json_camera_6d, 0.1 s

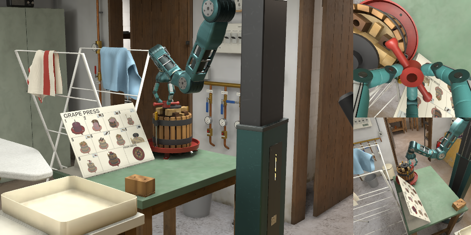R -50 -77 2355, 0 98 17, -56 14 -82, 32, tips 0 -25 151, 21 12 151, -20 12 151. Base. Camera 621, 0 -98 -18
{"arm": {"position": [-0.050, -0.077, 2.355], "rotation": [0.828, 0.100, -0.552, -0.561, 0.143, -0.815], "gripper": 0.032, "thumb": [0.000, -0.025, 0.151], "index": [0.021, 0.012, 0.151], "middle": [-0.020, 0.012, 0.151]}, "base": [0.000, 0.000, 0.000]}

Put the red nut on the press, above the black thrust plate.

{"arm": {"position": [-0.037, -0.118, 2.399], "rotation": [0.785, 0.108, -0.611, -0.620, 0.142, -0.772], "gripper": 0.017, "thumb": [0.000, -0.011, 0.145], "index": [0.002, 0.001, 0.141], "middle": [-0.002, 0.001, 0.141]}, "base": [0.000, 0.000, 0.000]}
